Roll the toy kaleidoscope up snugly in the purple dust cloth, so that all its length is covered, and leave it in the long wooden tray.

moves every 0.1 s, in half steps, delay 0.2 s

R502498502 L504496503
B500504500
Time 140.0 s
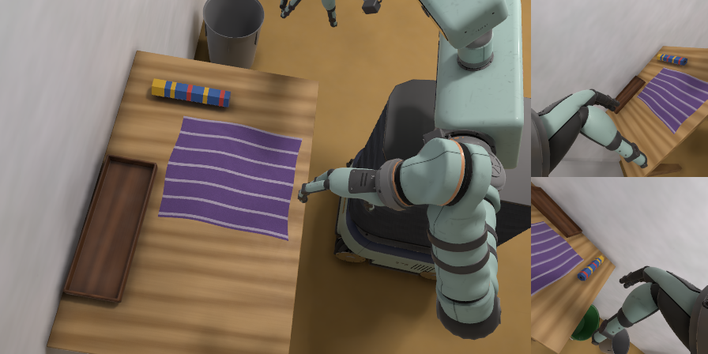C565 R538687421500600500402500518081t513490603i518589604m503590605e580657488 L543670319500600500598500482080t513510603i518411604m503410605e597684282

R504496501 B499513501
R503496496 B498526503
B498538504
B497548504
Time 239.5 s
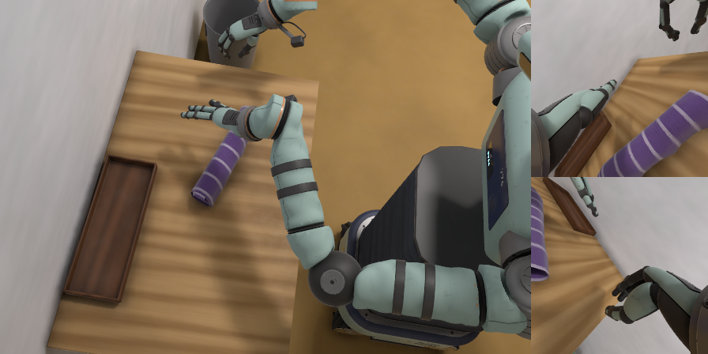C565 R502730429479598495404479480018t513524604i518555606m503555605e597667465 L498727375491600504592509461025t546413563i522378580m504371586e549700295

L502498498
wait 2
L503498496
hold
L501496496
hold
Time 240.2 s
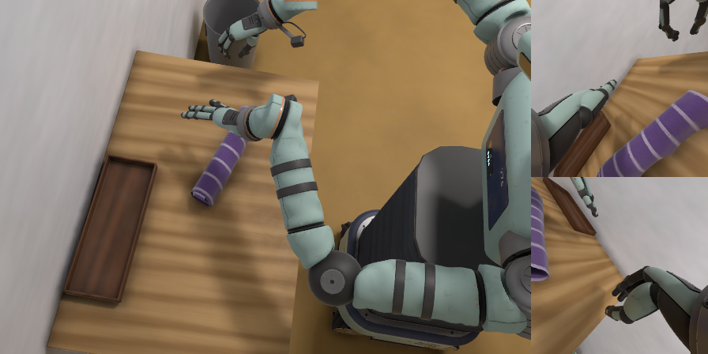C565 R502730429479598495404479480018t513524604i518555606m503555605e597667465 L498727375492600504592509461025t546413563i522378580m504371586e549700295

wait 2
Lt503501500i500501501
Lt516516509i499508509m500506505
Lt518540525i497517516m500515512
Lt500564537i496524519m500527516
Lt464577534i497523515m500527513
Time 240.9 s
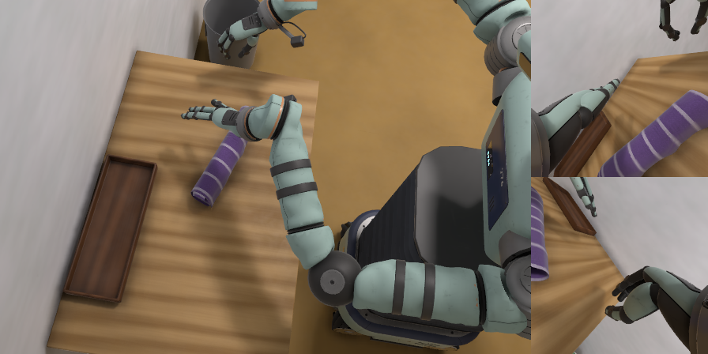C565 R502730429479598495404479480018t513524604i518555606m503555605e597667465 L498727375492600504592509461029t556420567i522383585m504375589e549699295

Lt454562519i498517509m500521508
Lt464538504m500514503
Lt483519497
Lt492508498
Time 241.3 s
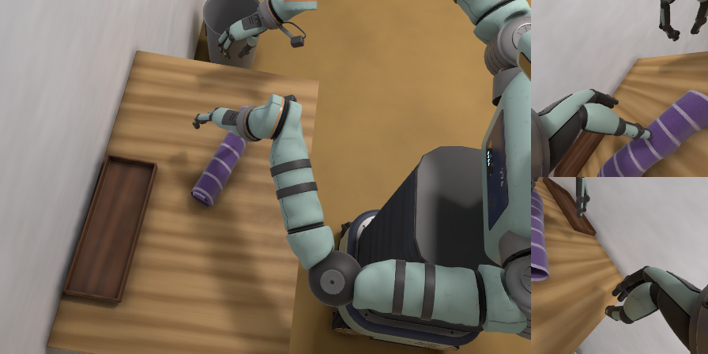C565 R502730429479598495404479480018t513524604i518555606m503555605e597667465 L498727375492600504592509461079t528499606i518408603m504405604e549699295

R503494496 L503494496t493503499
R503492496e494504499 Le493506503
Re495512503 L502494498e487516504
Re497520506 Le483524503
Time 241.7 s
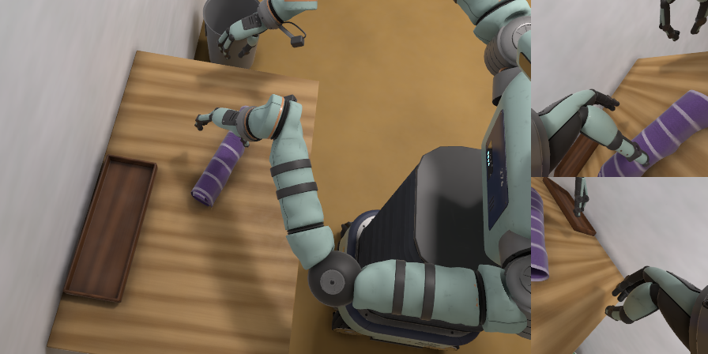C565 R502730429479598495404479480018t513524604i518555606m503555605e597667465 L498727375492600504592509461080t516511603i518411604m504410605e549699295

Re499522508 Le479526504
Re499526508 Le479528504
R502494498e499528508 L503494496e479526504
R502494498e497524506 Le481522505
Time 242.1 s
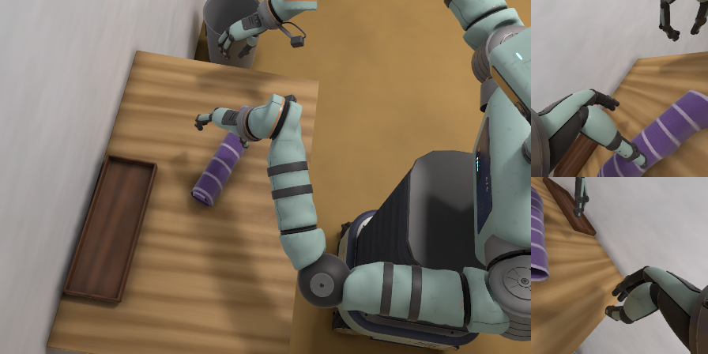C565 R502730429480598495404479480018t513524604i518555606m503555605e598671467 L498727375492600504592508461080t513510603i518411604m504410605e545704295

R503498496e495520503 L502498498e487518506
Re494514501 L502498498e493512505
hold
hold
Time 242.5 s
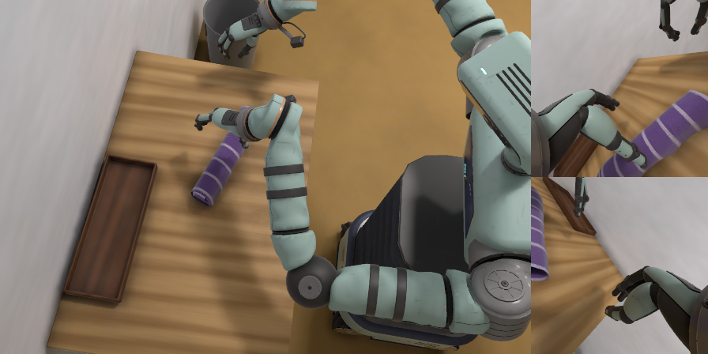C565 R502731429479598495404479480018t513524604i518555606m503555605e598676468 L498727375492600504592509461080t513510603i518411604m504410605e541709295

hold
R502500498
hold
L503506496t500495501i500505501m500506500
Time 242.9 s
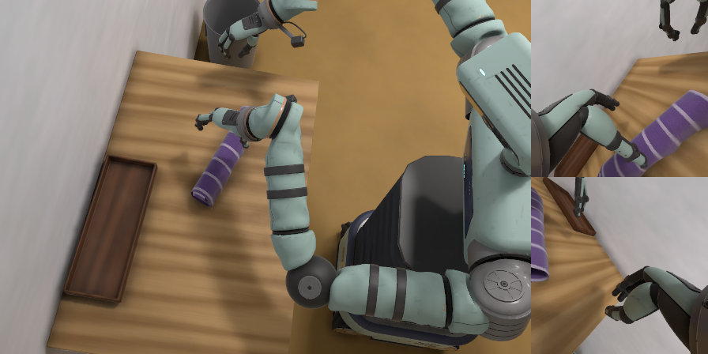C565 R502730429479598495404479480018t513524604i518555606m503555605e599676469 L498727375492600504592509461080t513510603i518411604m504410605e541710296

L507518493500502500500t500490501i500510501
L508534487500504500500t500492501i500506501m500506501
L509546485500506500500t500495500i500505500m500506500
L508550487t500493501i500504501
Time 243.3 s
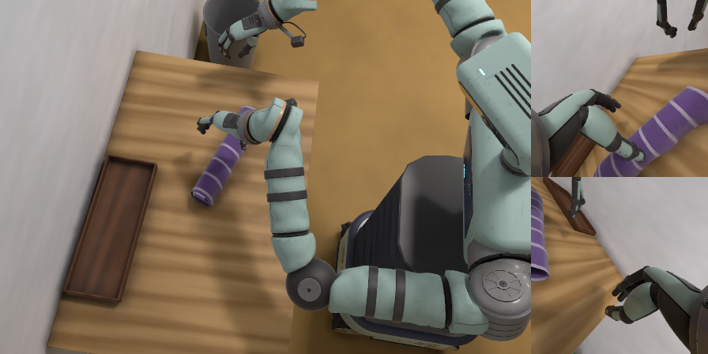C565 R502730429479598495404479480018t513524604i518555606m503555605e599676469 L499729375492600504591509461077t513506604i518416605m504415605e541711295

L507548493t500499500i500501500m500501500
L505542497i500500499m500501501
L503534496i500499499m500501500
L502524498
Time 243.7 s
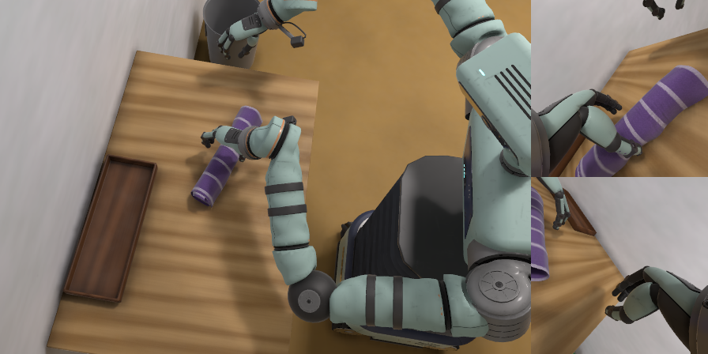C565 R502730429479598495404479480018t513524604i518555606m503555605e599676469 L500742372492600504590508458065t513499605i518421606m504419605e543718291

hold
hold
hold
hold
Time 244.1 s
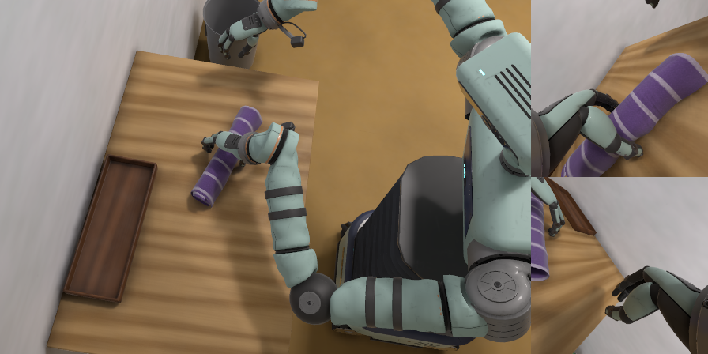C565 R502730429479598495404479480018t513524604i518555606m503555605e599676469 L500746372492600504590508458066t513500605i518421605m504421605e544721290

Lt500498500i500504500m500503500
L503494496t500493500i500509500m500508500
Lt500489500i500513500m500512500
L502494498t500489500i500513500m500512500
Lt500489500i500513500m500512500
L500494498t500490500i500511500m500512500
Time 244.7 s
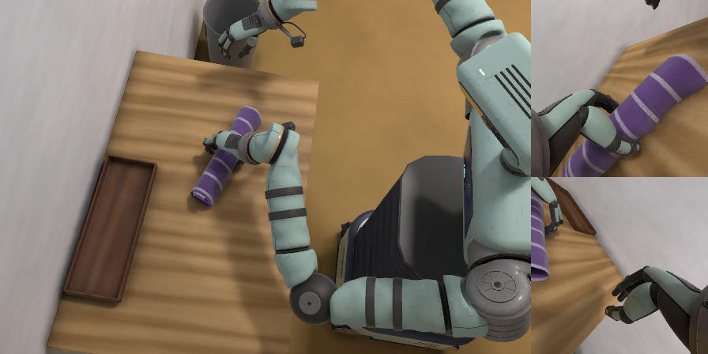C565 R502730429479598495404479480018t513524604i518555606m503555605e599676469 L500746372492600504590508458049t513492605i518431605m504430605e544721290

Lt500497500i500505500m500505500
L502494498t500501500i500501500m500501500
L502492498t500495499i500504499m500502499
L502488498t500489499i500507499m500504499
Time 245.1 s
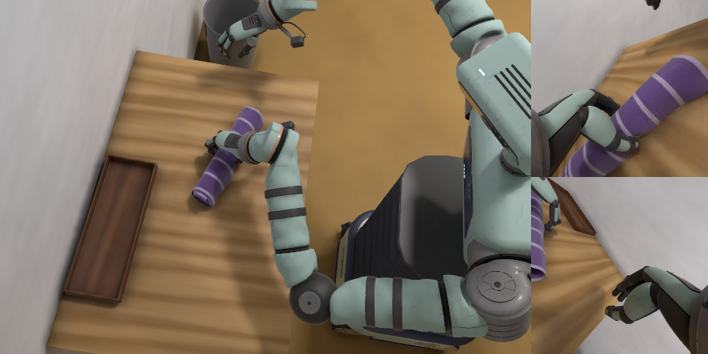C565 R502731429479598495404479480018t513524604i518555606m503555605e599676469 L500746372493600504590508458040t513491605i518438606m504437606e544721290

L503472496t501486498i500509498m500505498
L501452496t501486498i500510498m500506498
L497440493t501486498
L488438488500500502500
